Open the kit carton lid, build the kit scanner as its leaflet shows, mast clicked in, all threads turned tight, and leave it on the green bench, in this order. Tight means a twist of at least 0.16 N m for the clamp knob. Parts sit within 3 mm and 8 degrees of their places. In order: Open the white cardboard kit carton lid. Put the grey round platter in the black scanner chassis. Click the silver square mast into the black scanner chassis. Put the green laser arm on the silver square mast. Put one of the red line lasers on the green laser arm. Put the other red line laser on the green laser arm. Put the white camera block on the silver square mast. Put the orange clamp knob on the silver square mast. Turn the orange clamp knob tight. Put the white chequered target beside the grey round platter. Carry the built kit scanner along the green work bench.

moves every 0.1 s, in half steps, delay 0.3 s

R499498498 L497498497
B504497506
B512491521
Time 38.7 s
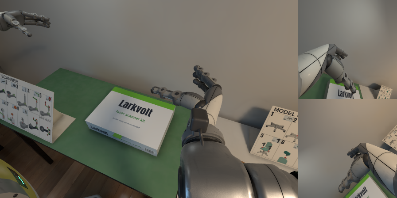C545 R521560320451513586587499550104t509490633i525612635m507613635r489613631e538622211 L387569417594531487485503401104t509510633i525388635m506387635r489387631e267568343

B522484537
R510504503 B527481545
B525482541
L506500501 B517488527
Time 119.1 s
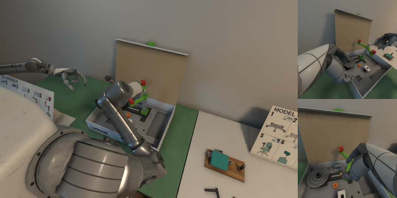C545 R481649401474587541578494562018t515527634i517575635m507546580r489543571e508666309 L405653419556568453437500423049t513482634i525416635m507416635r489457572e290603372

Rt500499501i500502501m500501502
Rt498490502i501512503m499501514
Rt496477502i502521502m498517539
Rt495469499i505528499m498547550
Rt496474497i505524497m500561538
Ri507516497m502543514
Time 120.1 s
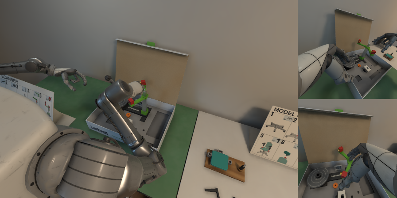C545 R481649401474587541578494562101t509491633i524611635m506606635r489543571e508666309 L405653419556568453437500423049t513482634i525416635m507416635r489457572e290603372

Rt501506501i500494501m500494501 L505498497504504500500
Rt501509501i500491501m500491501 L509498495508508498500
Rt502511500i500490500m500490500 L515498494513512495500
Rt502511500i500490500m500489500 L518500491518518494500
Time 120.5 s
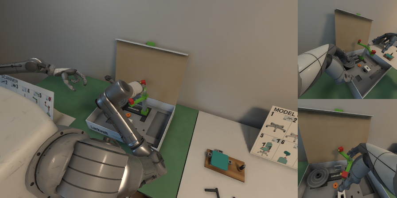C545 R481649401474587541578494562102t509492633i526610635m507610635r489543571e508666309 L405653419556569454436501424049t513482634i525416635m507416635r489457572e290603372

R508504490501498502500t502510500i500490500m500489500 L525500492526526494500
R520516479502494503500t501505500i500490500m500490500 L535500488536536490500
R537532461502490503500t501505500i500496500m500495500 L542500484541542487500
R554546447503486505500t501504500i500497500m500497500 L544502483543544486500
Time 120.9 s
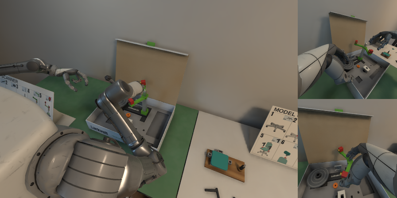C545 R481649401474587541578494562077t511505634i526598636m507598635r489543571e509666308 L408654418553572455428511432049t513482634i525416635m507416635r489457572e293609373

R556564438503480510500t500505500m500498500e556504367 L542502484543544486500
R548580441504476511500t500501500m500499500e556492355 L542502484544544488500
R526594454506472510500t500503500i500499500m500498500 L540502485544542488500
R501608471507468512500t500499500m500500499 L537502487541542487500
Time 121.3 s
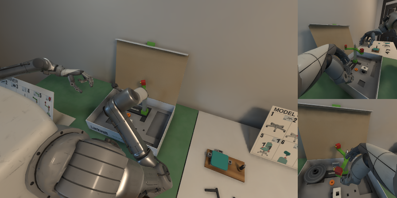C545 R489658393468586540573495569063t512511634i526591636m507590636r489543571e518668286 L417655416548580463414535464049t513482634i525416635m507416635r489457572e301621376

R470602497507468512500m500501500 L533502489535538488500
R441586521507474512500t500499500m500501500 L530502492532532490500
R428570536503480510500 L521502492524524493500
R429556538504482507500 L510500494514516496500
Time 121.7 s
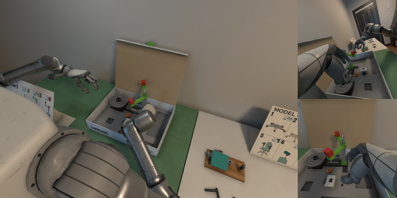C545 R492679385453581534556498583060t512513634i526590636m507589635r489543571e523666264 L425656414546585474413549506049t513482634i525416635m507416635r489457572e311629381

R445544526503488505500 L509498495510510497500
R470536513502494503500 L508498493508508498500
R487522505 L506498494506506499500
R496508500
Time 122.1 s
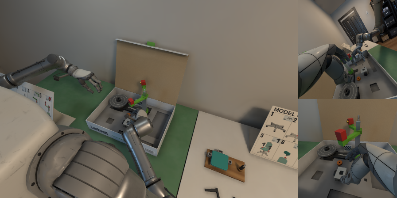C545 R477694392442577528542499591062t512512634i526590636m507590635r489543571e518669270 L429657413547586481418550528049t513482634i525416635m507416635r489457572e315632383

hold
hold
hold
hold
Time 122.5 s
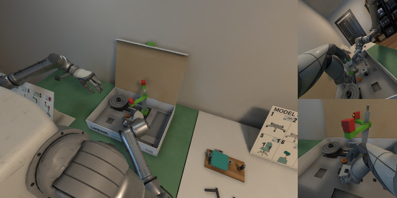C545 R475697393442576527541499591062t512512634i526590636m507590635r489543571e516670270 L430657413547587482419550532049t513482634i525416635m507416635r489457572e316632384

R502514499500498500500e508498505
R502530499e505498504
R501534497
R501530497
R501526497
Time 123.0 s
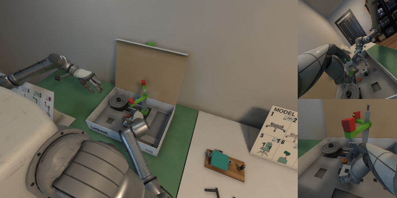C545 R475700393441577527540499592062t512512634i526590636m507590635r489543571e517670271 L430657413547587482419550531049t513482634i525416635m507416635r489457572e316632384

R501522497t500502500i500499500m500498500
R501512497t501505500i500495500m500495500
Rt501508500i500492500m500492500
Rt502509500m500495500
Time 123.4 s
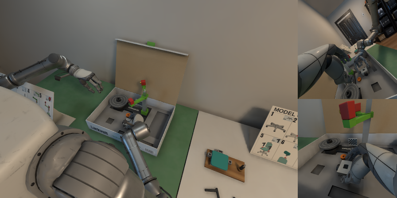C545 R475706393441576527540499592061t512512634i526590636m507590635r489543571e515670270 L430657413547587482419550531049t513482634i525416635m507416635r489457572e316632384

Rt501504500i500495500m500495500
Rt500503499m500497499
Rt501514498i499492499m500492498r500501498
Rt502525494i498487497m500488496r500500497
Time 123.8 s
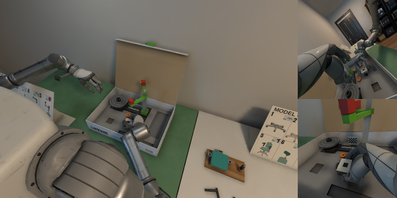C545 R475707393441576527540499592049t513518634i526583636m507583636r489543571e515671270 L430657413547587482419550531049t513482634i525416635m507416635r489457572e316632384

R501496497t502528494i498486497m500487496r500500497
R501484497t502529493i499484497m500485496r500500497
R503470493t502528493r500500497
R515464482t502529493r500500497
R532464464t502529493r500501497
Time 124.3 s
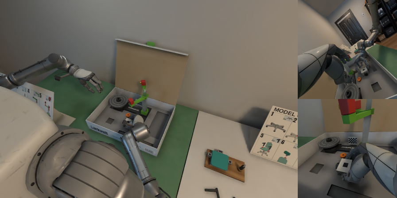C545 R475706393441576527540499592046t514520634i526582635m507582635r489543567e515670270 L430657413547587482419550531049t513482634i525416635m507416635r489457572e316632384

R558468445t502529493r500501497
R576466436t502529492r500501497
R576442467t502529492e582446474
R565412508t502529493r500501498e587446520
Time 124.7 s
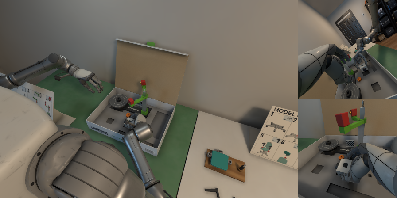C545 R482699386442577527540499591046t513519634i526581635m507582635r489544563e522667263 L430657413547587482419550531049t513482634i525416635m507416635r489457572e316632384

R555396534t502529493e582448547
R549394543t503529493r500502499e573446556
R546392542t503529493
R548390541t503529493
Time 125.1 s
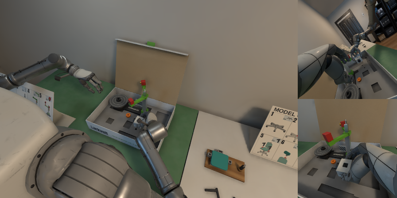C545 R498680387441576527541499591046t513519634i526581635m507582635r489546561e539656263 L430657413546587482419550531049t513482634i525416635m507416635r489457572e316632384

R547390540t503529493
R544394543t503529493
R523406558t503529493
R496422572t503529493
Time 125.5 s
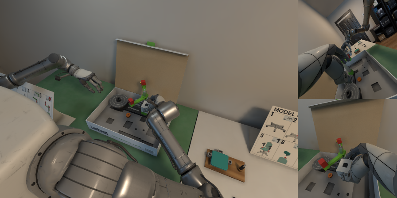C545 R507659395441576527540499592046t513519634i526581635m507582635r489547560e553643275 L430657413547587482419550531049t513482634i525416635m507416635r489457572e316632384

R465452574501500497500t503529493
R448484566t503529493
R455506546t503529493
R475514520t503529493 L500498496
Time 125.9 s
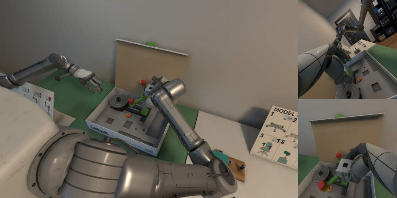C545 R507644409442577526540499592046t513519634i526581635m507582635r489547560e556635293 L430657413546587482419550531049t513482634i525416635m507416635r489457572e316632384

R491510505t503529493
Rt503529493
Rt503529493
R501500497t503529493
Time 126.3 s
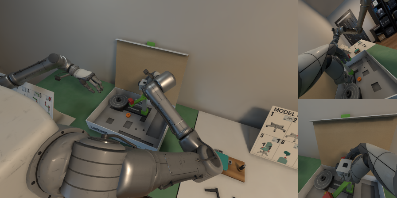C545 R501645416442577527540499592046t513519634i526581635m507582635r489547560e551638301 L430657413547587482419550531049t513482634i525416635m507416635r489457572e316632383

Rt503529493
R501504497498498504500t503529493
R501508497497498507500t503529493
R502508499t503529493
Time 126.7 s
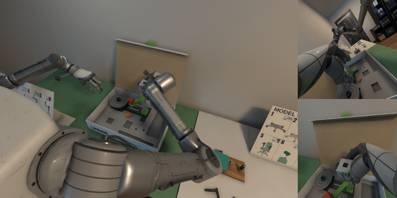C545 R501646417442577527540498592046t513519634i526581635m507582635r489547560e551639301 L430657413547587482419550531049t513482634i525416635m507416635r489457572e316632383

R501508497t503529493
R501508497t503529493
R499508498t504529493
R499508498t504529493
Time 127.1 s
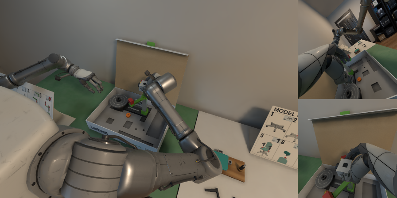C545 R501648417440576525539501592046t513519634i526581635m507582635r489547560e551639301 L430657413547587482419550531049t513482634i525416635m507416635r489457572e316632383

R501508497t504529493
R501508497t504529493
R501510497t504529493
R500510496t504529493
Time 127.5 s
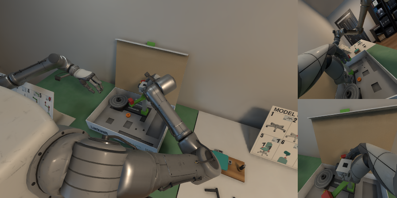C545 R501650417440576525539501592046t513519634i526581635m507582635r489547560e550640300 L430657413547587482419550531049t513482634i525416635m507416635r489457572e316632383

R498508497t504529493
R499508498t504529493m499486497
R499510498t504529493
R499510498t504529493
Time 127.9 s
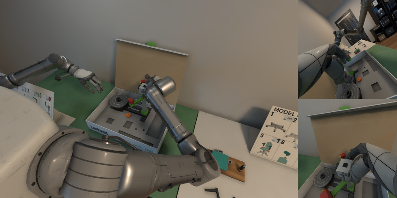C545 R501652416440576525539501592046t513519634i526581635m507582635r489547560e550641299 L430657413547587482419550531049t513482634i525416635m507416635r489457572e316632383

R499508498t504529493m499486496
R499508498t504530493
R499508498t504530493
R499508498t504530493
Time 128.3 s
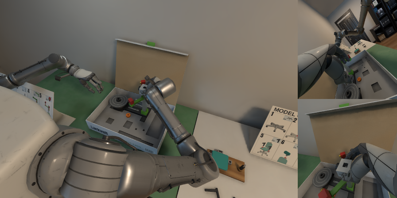C545 R501655417440576525539501592046t513519634i526581636m507582635r489547560e549642299 L430657413547587482419550531049t513482634i525416635m507416635r489457572e316632383

R499508498t504530493
R499510498t504530493
R498510497t504530493
R498510497t504530493
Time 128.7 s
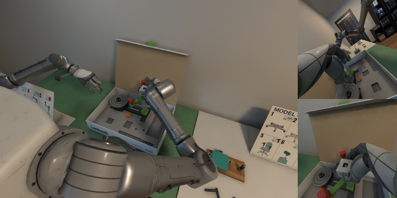C545 R501657417440576525539501592046t513519634i526581636m507582635r489547560e548643298 L430657413547587482419550531049t513482634i525416635m507416635r489457572e316632383

R499508498t504530492
R499508498t504530492
R499508498t504530492
R499510498t504530493
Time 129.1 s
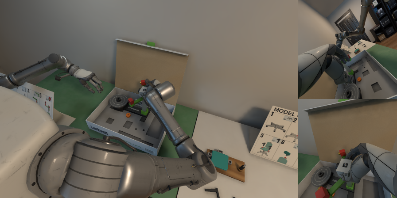C545 R501659417440576525539501592046t513519634i526581636m507582635r489547560e547644298 L430657413547587482419550531049t513482634i525416635m507416635r489457572e316632383

R499508498t504529493
R499506498t504529493
R499506498t504529493
Rt504529493
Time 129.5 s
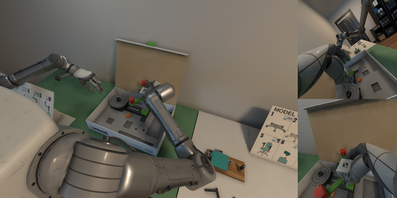C545 R501661417440576525539500592046t513519634i526581636m507582635r489547560e547645297 L430657413547587482419550531049t513482634i525416635m507416635r489457572e316632383

Rt504529493
Rt504529493
Rt504529493
R499498498500500500500t504529493
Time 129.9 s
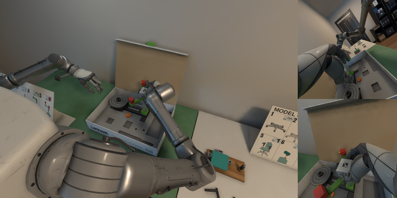C545 R501661417440576525539500592046t513519634i526581635m507582635r489547560e547645297 L430657413547587482419550531049t513482634i525416635m507416635r489457572e316632383

Rt504529493
Rt504530492
Rt504529493
Rt504529493
R499498498t504529493
Rt504530492
Rt504530492
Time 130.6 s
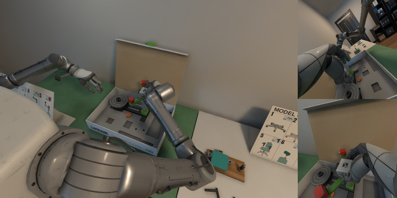C545 R501661417440576525539501592046t513519634i526582636m507582635r489547560e547645297 L430657413547587482419550531049t513482634i525416635m507416635r489457572e316632383

Rt504529493
Rt502515498i499493499m500493499
Rt500500499i500499500m500499500
Rt500499500i500501500m500501500
hold
Rt500501500i500501500m500501500
Rt500501500i500501500m500501500
Rt499496500i500505500m500505500
Rt499493500i500507500m500508500r500498505
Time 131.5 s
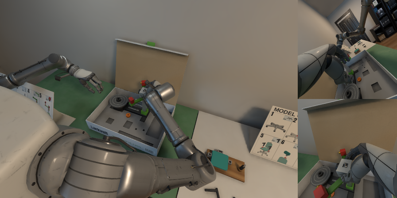C545 R501661417440576525539501592051t513517634i526583636m507583635r489547560e547645297 L430657413547587482419550531049t513482634i525416635m507416635r489457572e316632383

Rt499494500m500506500
Rt500498500i499502500m500502500r500499506
Rr500499506
Rt500501500r500499505
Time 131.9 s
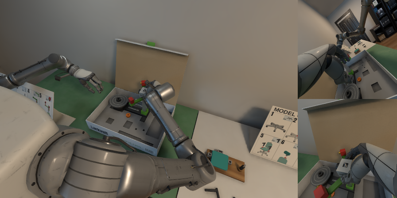C545 R501661417440576525539501592063t512511634i526590636m507590635r489545564e547645297 L430657413547587482419550531049t513482634i525416635m507416635r489457572e316632383

R508498493t500501500 Lt501497500i500503500m500504500
R519496489r500499502 Lt500497500i500501500m500501500
R532494483499500503500 Lt501486498i500506499m500506498r500500498
R540490481500500504500 Lt500499500i500502500m500502500r500500499
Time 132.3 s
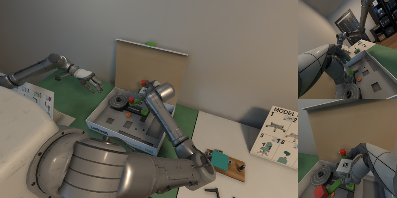C545 R501661417440576525539501592062t512512634i525590636m507590635r489544570e547645297 L430657413547587482419550531048t513482634i525417635m507417635r489457572e316632383

R535502481505500513500t501504500i500497500m500496500 Lt500497500i500503500m500503500
R521526485514500527500t501507500i500493500m500493500 Lt500487498i499508499m500508499r500500498
R513548490520502542500t502510500i500491500m500490500 Lt500500501i500501500m500501500r500500501
R507564491524502551500t501504500i500495500m500495500 Lt499505501m500498501
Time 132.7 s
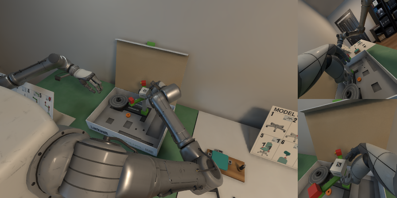C545 R508660413436572526539501592061t512513634i525589636m507589635r489543571e551642291 L430657413547587482419550531039t514476633i525421635m507421635r489457570e316632383

R507564491525504550500t500503500i500495500m500495500
R508556493521506543500t500503500i500496500m500497500e498502489
R502546496516504535500e485516502
R487528505510502520500t500503499i500497499m500498499e475526513
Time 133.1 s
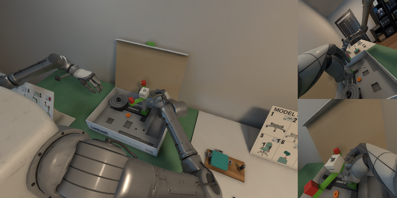C545 R509671412417542536540500592044t514520634i525581636m507581635r489543571e548647282 L430657413547587482419550531038t514476634i525422635m507422635r489457571e316632383

R469516511505502509500t501513498i500493499m500493498r500501497e476522519
R463510513t500499500i501500500m500499500r500501500e485510521
R465508512t500506500i500498500m500497500r500500499
R471506510t499494501i500504500m500504501r500499502
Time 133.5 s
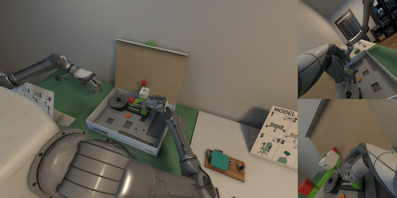C545 R507678414412524541542499591034t515526633i525575635m507576634r489543571e544651283 L430657413546587482419550531039t514477634i525422635m507421636r489457571e316632384

R477504509 L503500501
Rr500500501 L510508513504504502500
Rt500502500i500498500m500498500 L521516527506512506500
Rt501507500i500494500m500493500 L534528549508518509500
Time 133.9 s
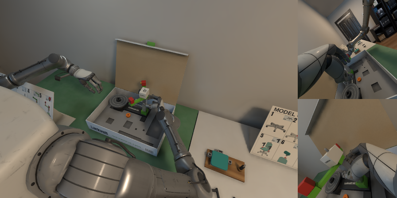C545 R501680416412524541542499591035t514525634i525577635m507577635r489543571e542652286 L430657413547587482419550531039t514477634i525422635m507421636r489457571e316632384

Rt502510500i500491500m500490500 L548538565511522510500
R499498498t502510500i500490500m500490500 L558546570514528512500
Rt500507499i500497500m500497499r500500499 L564552564516534516500
Rt501518494i499493497m499493496r500500497 L574562538518538519500
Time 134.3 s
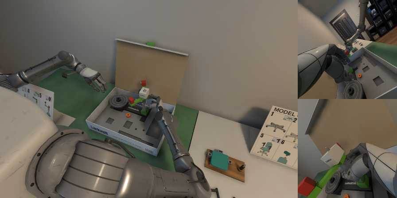C545 R500680417412524541542499591025t515530634i526572635m507571635r489543572e542652286 L437663423540590481422544544039t514477634i525422635m507421636r489457571e331633393

Rt503530487i498488495m499487493 L581570507522542522500
Rt503530487i498486495m499486493r500500497 L583572483524542521500
Rt503530488i498484495m499484494r500500497 L579568465524540521500
Rt503529488r500500497 L568560438520536518500
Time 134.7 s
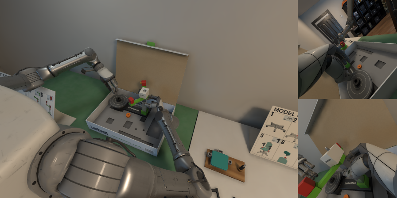C545 R500680417412524541542499591019t516534633i526569635m507569635r489543569e542652286 L452678432523596483434528569039t514477634i525422635m507421636r489457571e361630404

Rt503530488r500500497 L556550422516530516500
Rt503531487r500501497 L545542424514526512500e557508487
Rt503530488i497485495r500501497 L537536434510520508500
Rt503530487m500485493r500501497 L522534459506512506500
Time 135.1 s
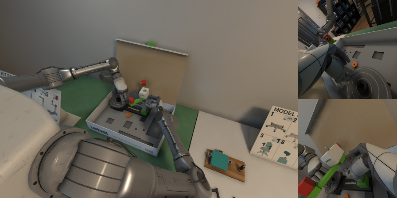C545 R500680417412524541542499591018t516534634i526568635m506568635r489543565e542652286 L466691422506600493453509588039t514477634i525422635m507421636r489457571e382630404

Rt503530488 L510528482504506502500
Rt503531487r500501498 L502514492
Rt503531487i498486495
Rt503531487r500502499
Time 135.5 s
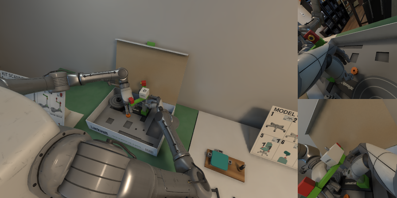C545 R500680416412524541542499591018t516534634i525568635m507568635r489545562e542652286 L472699413501600498462503593039t514477634i525422635m507421636r489456571e389632401

Rt503531487
Rt503531487
Rt503531487
Rt502531487 L495498499
Rt502531487 L493498500
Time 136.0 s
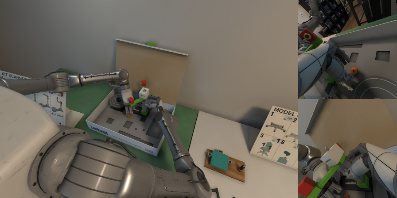C545 R500680416412524541542499591018t516534634i525568635m507568635r489547560e542652286 L472699412501600498462502593039t514477634i525422635m507421636r489456571e389633401

Rt502531487
Rt502531487
Rt502531487
Rt502531487
Rt502531487 L498508497
